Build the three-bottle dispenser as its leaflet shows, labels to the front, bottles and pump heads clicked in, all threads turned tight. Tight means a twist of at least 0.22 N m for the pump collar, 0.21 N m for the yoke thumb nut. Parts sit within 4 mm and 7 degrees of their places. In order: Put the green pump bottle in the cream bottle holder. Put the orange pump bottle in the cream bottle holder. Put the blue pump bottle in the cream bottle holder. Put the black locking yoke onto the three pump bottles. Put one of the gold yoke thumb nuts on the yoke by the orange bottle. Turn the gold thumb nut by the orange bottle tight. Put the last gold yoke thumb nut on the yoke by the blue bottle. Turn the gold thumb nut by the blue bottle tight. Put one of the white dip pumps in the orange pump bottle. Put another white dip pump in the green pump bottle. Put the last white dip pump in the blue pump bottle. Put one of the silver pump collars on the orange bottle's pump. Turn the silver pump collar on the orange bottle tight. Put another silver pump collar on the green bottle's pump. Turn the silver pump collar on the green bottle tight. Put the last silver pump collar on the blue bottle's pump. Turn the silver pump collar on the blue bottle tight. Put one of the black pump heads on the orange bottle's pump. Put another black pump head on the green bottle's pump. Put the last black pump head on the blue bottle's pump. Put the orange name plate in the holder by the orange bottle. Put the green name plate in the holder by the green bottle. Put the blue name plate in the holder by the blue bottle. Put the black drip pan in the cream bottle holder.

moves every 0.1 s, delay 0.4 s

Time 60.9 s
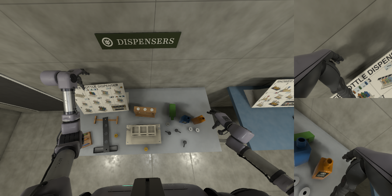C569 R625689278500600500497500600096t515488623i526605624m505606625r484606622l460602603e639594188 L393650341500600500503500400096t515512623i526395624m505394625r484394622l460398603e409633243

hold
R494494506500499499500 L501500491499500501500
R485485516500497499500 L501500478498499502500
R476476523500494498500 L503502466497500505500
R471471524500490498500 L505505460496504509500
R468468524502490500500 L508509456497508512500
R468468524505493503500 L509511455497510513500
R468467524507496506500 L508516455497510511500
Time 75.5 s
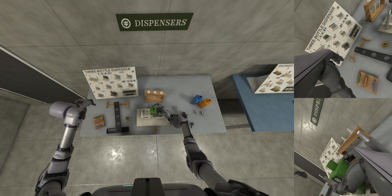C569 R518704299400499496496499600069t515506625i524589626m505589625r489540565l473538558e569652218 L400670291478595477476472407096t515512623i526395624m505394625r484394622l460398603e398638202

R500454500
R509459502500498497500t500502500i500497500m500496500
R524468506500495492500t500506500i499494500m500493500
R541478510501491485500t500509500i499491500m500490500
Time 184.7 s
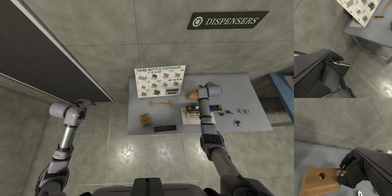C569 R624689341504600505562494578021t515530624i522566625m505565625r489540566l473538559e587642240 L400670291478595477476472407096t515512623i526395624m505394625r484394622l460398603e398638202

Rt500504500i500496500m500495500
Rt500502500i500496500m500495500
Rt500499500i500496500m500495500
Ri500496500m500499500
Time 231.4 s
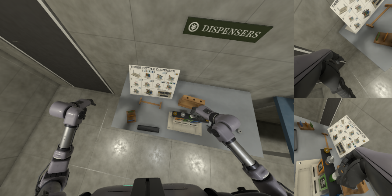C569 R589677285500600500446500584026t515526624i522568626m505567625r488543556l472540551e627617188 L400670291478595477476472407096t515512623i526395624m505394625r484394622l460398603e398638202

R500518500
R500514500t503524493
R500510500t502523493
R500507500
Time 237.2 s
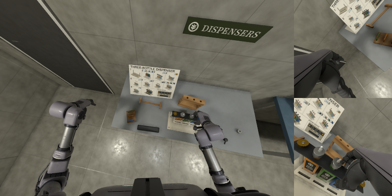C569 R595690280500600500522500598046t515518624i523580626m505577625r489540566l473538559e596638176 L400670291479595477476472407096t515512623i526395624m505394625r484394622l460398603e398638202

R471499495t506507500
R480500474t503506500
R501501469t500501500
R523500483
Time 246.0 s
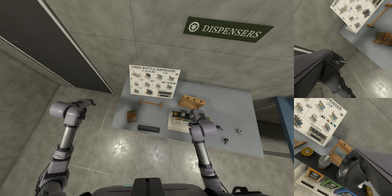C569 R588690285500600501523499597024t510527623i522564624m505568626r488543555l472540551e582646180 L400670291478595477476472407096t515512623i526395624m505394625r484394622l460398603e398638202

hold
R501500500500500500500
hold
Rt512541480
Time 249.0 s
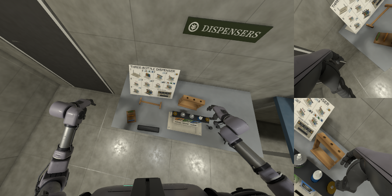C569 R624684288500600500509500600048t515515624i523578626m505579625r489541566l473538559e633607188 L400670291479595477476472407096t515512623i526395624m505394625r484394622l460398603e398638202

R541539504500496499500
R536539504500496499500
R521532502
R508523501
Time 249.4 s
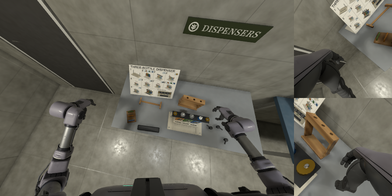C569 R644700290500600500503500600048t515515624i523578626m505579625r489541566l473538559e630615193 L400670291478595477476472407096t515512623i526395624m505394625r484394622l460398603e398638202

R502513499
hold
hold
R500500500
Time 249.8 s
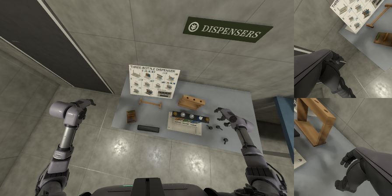C569 R656715292500600500499500600048t515515624i523578626m505579625r489541566l473538559e623625206 L400670291478595477476472407096t515512623i526395624m505394625r484394622l460398603e398638202

B500499499
B501491491
B503476477
B504461462
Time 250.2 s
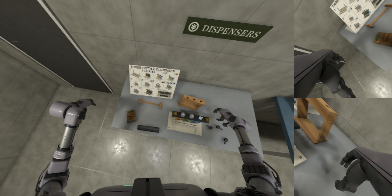C569 R656717292500600500498500600048t515515624i523578626m505579625r489541566l473538559e621627208 L400670291478595477476472407096t515512623i526395624m505394625r484394622l460398603e398638202

B505451452
B505447448
B504452453
B503462463
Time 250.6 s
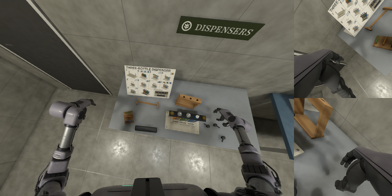C569 R656717291501600500499500600048t515515624i523578626m505579625r489541566l473538559e619627209 L400670291478595477476472407096t515512623i526395624m505394625r484394622l460398603e396637200

B502478479
hold
hold
hold
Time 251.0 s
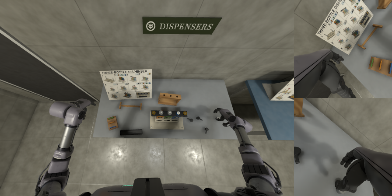C569 R657716292501600500498500600048t515515624i523578626m505579625r489541566l473538559e618627210 L400670291478595477476472407096t515512623i526395624m505394625r484394622l460398603e396638200

hold
hold
hold
R500509500
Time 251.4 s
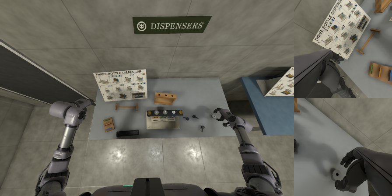C569 R656717292500600500498500600048t515515624i523578626m505579625r489541566l473538559e621627208 L400670291478595477476472407096t515512623i526395624m505394625r484394622l460398603e399638202

R501518500
R500521500500499501500
R500518500t500502500i500498500m500498500
R500510500t500505500i499494500m500495500
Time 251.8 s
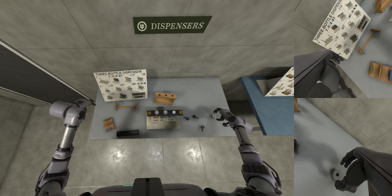C569 R657717292501600500498500600048t515515624i523578626m505579625r489541566l473538559e621627208 L400670291478595477476472407096t515512623i526395624m505394625r484394622l460398603e398638202

Rt500508501i499491500m500492500
R501501500t500511500i499490500m500490500
Ri499494500m500495500
Rt500504500i500496500m500495500
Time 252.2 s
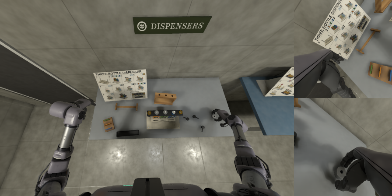C569 R657725292500600500498500600046t515516624i523577626m505578625r489541566l473538559e617630216 L400670291478595477476472407096t515512623i526395624m505394625r484394622l460398603e398638202

Rt501507498i500494498m500497498
Rt503524492i499486496m500489496r500500498l500500498
R500498500t505538484i498480493m500483493r500500497
R499487500t504535486i499481494m500485494l500500497
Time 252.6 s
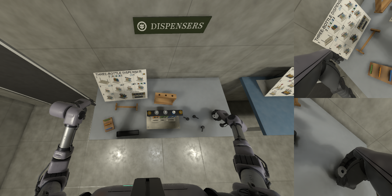C569 R657725292500600500498500600029t514525624i522569626m505569625r489541566l473538559e616631217 L400670291478595477476472407096t515512623i526395624m505394625r484394622l460398603e398638202

R496474501500499500500t504531488r500500497
R486462503500496500500t503523493i499485496m500489496r500500497l500500498
R475455505501494500500t504520494i499488497m500491497l500500498
R468453506501492500500t504519494r500500497l500500498
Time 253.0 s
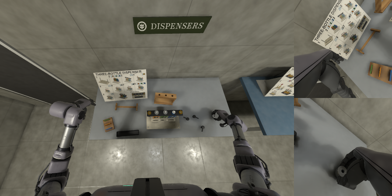C569 R657725292500600500498500600025t514527624i522567625m505567625r489541564l473538558e617631217 L400670291478595477476472407096t515512623i526395624m505394625r484394622l460398603e398638202

R469456506500492501500t503518495i499489497m500492498l500500498
R474465506500494501500t502516496i499489497m500493498r500501497l500501498
R483477504500496501500l500501498
R491488502r500501498l500501498
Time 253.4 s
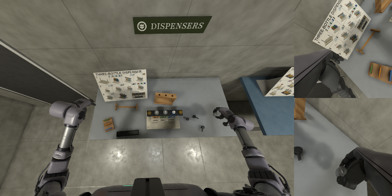C569 R651710293501600500493500600025t514527624i522567626m505567625r489541561l473538555e624624204 L400670291478595477476472407096t515512623i526395624m505394625r484394622l460398603e398638202

Rt501511497i499492498m500496498r500501498
Rt501512497r500501499l500501499
hold
R500500500t502516496i499490497m500494498l500501499 B500501500
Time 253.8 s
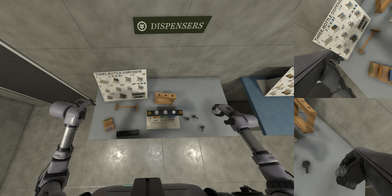C569 R640695295500600500483500599026t515526624i522567626m505567625r488542557l473539553e631614198 L400670291478595477476472407096t515512623i526395624m505394625r484394622l460398603e398638202

Rt502517495i499489497m500493498 B499508500
Rt502518495 B497520500
B495534500
B493547500
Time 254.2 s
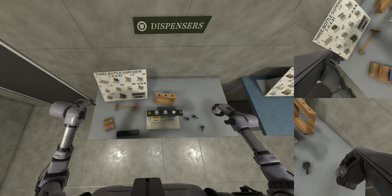C569 R639694295500600500483500599026t515526624i522567626m505567625r488543556l472540551e632613198 L400670291478595477476472407096t515512623i526395624m505394625r484394622l460398603e398638202

B492556500
B491559500
B491560500
B492557500
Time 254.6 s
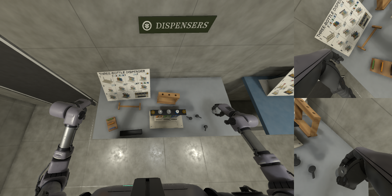C569 R640694295500600500483500599026t514526624i522567625m505567625r488543556l472540551e634613199 L400670291478595477476472407096t515512623i526395624m505394625r484394622l460398603e401638202

B493551500
B494541500
B496529500
B498514500
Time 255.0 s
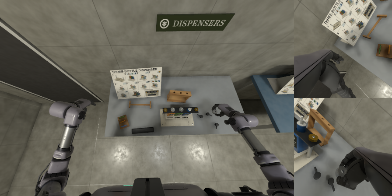C569 R639694295500600500483500599026t514526624i522567625m505567625r488543556l472540551e635613199 L400670291478595477476472407096t515512623i526395624m505394625r484394622l460398603e402638203

hold
hold
hold
hold
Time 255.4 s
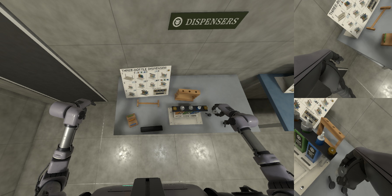C569 R639695295500600500483500599026t514526624i522567625m505567625r488543556l472540551e633613198 L399669291478595477476472407096t515512623i526395624m505394625r484394622l460398603e399638202

hold
R496488501500499500500
R489476502500497500500
R476471505500494500500
R463471508500491500500
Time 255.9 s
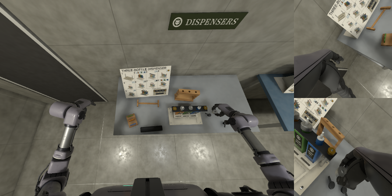C569 R639694295500600500483500599026t514526624i522567625m505567625r488543556l472540551e632613198 L400670291478595477476472407096t515512623i526395624m505394625r484394622l460398603e398638202

R455473509500489500500
R453476510500488500500t502520495i499488497m500492498
R452481510500488501500t502518495i499489497m500493498
R457488509500490501500t502517496
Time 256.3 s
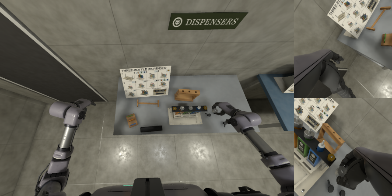C569 R634686296500600500479500598026t514526624i522567625m505567625r488543556l472540551e636605198 L400670291479595477476472407096t515512623i526395624m505394625r484394622l460398603e398638202

R472499506500493500500t502516496m500494498
R487509503t502515496i499490497
R497509500
R500504500t502514497
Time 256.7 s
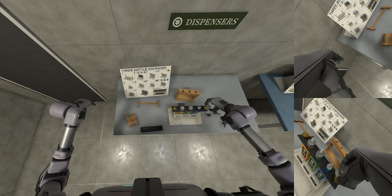C569 R615676300500600500463500593026t514526624i522567626m505567625r488543556l472540551e635608200 L400670291478595477476472407096t515512623i526395624m505394625r484394622l460398603e398638202

Ri499491498
hold
R500501500
R500508500499500500500m500495498
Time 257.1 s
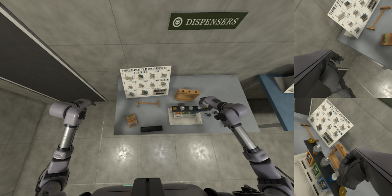C569 R607677302500600500457500590026t514526624i522567625m505567625r488543556l472540551e628619200 L400670291478595477476472407096t515512623i526395624m505394625r484394622l460398603e398638202

R500515501t502514497
R500518501t502513497
R500517500i499492498m500496499
R500514500
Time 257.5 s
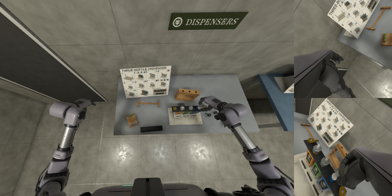C569 R607677302500600500457500590026t514525624i522567626m505567625r488543556l472540551e627619200 L400670291478595477476472407096t515512623i526395624m505394625r484394622l460398603e398638202

R500510500
R501508500
R500507500500501500500t502512497
R500504500500508500500
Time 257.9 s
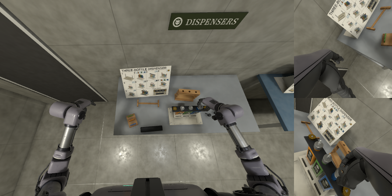C569 R607684302500600499457501590026t514525624i522567626m505567625r488543556l472540551e622626201 L400670291478595477476472407096t515512623i526395624m505394625r484394622l460398603e398638202

R500501500500516500500
R500501500500526500500t502516496i499491497m500495498
R500501500500533500500t502519495i499489497m500493498
R500501500500536499500t502520494m500493497
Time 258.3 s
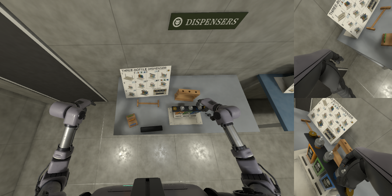C569 R607688302500600499457501590027t514525624i522567626m505567625r488543556l472540551e619629201 L400670291478595477476472407096t515512623i526395624m505394625r484394622l460398603e398638202

R500501500500535499500t503522494i499488497m500492497
R500500500500528500500
R500500500500519500500
R500501500500510499500t504521494
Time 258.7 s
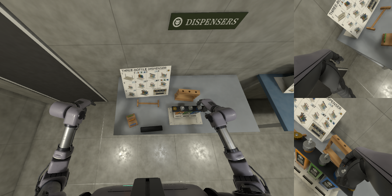C569 R607688302500600499484501599026t514525624i522567625m505566625r488543556l472540551e612635197 L400670291478595477476472407096t515512623i526395624m505394625r484394622l460398603e398638202

Rt503513497i499491498m500496499
Rt503514496m500495498
Rt503516496i499490497
Rt502513497i499492498m500495499
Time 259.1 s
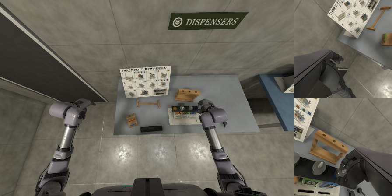C569 R607688302499600500531501595026t514526624i522567625m505566625r488543556l472540551e599643198 L400670291478595477476472407096t515512623i526395624m505394625r484394622l460398603e398638202

Rt501504500i500497500m500498500
Rt500499500i500501500m500501500
hold
Ri500501500m500501500
Rt500499500i500501500m500501500
Rt500497500i500503500m500503500
Rt501493500i501508500m500508500r500499503l500499502
Ri501508500m500508500r500498506l501498505
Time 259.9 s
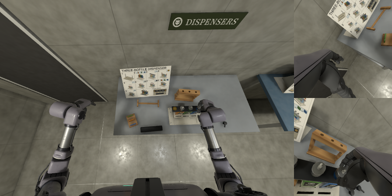C569 R607688303500600500533500594030t514524624i522568626m505568625r488543556l472540551e597644198 L400670291478595477476472407096t515512623i526395624m505394625r484394622l460398603e398638202

Rt501496500i500505500m500505500r500497507l501498507
Rr500499506
Rr500500504l500500504
R498500500
R482501497
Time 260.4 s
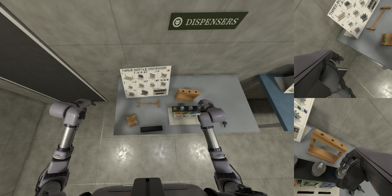C569 R607689302500600500533500594042t514518624i523575626m505575625r488541559l473539553e597644198 L400670291478595477476472407096t515512623i526395624m505394625r484394622l460398603e398638202

R470502493t500501500r500500501
R488502490
R520501488
R538498486500500500500
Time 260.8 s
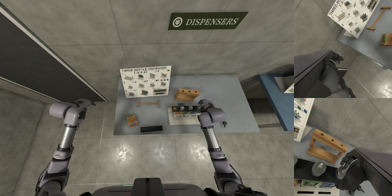C569 R607689302500600500533500594045t515517624i523577626m505576625r489540565l473538559e597644198 L400670291478595477476472407096t515512623i526395624m505394625r484394622l460398603e398638202

R538498487m500491499
R527499506i499493499m500494499
R515500528i499492499m500499500
R494501530i500498500
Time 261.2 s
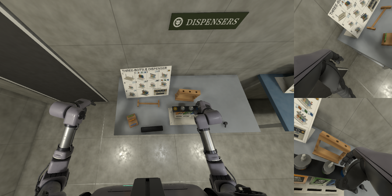C569 R603689299500600500533500594048t515517624i523577626m505584626r489540566l473538559e595645194 L400669291478595477476472407096t515512623i526395624m505394625r484394622l460398603e398638202

R478502517
R470502509t501500500i500501500
R468501509t506503500
R470501494t508508500
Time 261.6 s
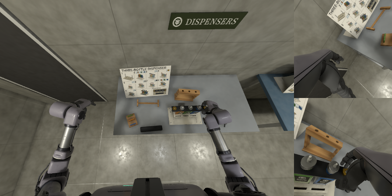C569 R614689302499600500533500594043t515517624i523576625m505575625r489540566l473538559e606639197 L400670291478595477476472407096t515512623i526395624m505394625r484394622l460398603e398638202

R480500475t504506500
R502501470t500501500
R524500482
R538498487
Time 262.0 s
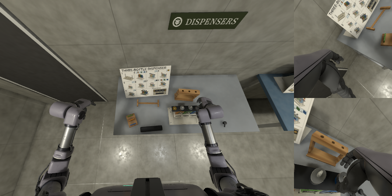C569 R604689308499600500533500594048t513513624i523576625m505576625r489540566l473538559e592647203 L400670291478595477476472407096t515512623i526395624m505394625r484394622l460398603e398638202

R539498487m500491498
R528499506m500494499
R514500528i499493500m500499500
R494500531i500498500
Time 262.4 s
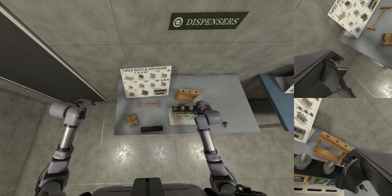C569 R601689300499600501533499594046t516518624i523576625m505582626r489540566l473538559e595645194 L400669291478595477476472407096t515512623i526395624m505394625r484394622l460398603e398638202

R478502517i500499500m500501500
R470503510i500501500m500501500
R467501509
R470500494t507509500
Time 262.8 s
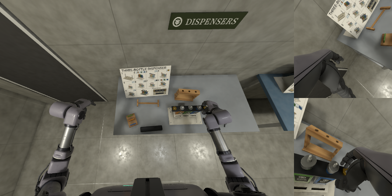C569 R615689302499600500533500594043t515517624i523576625m505575625r489540566l473538559e606639197 L400670291478595477476472407096t515512623i526395624m505394625r484394622l460398603e398638202

R480500474t503506500
R502502471t500501500
R524500482
R538498487
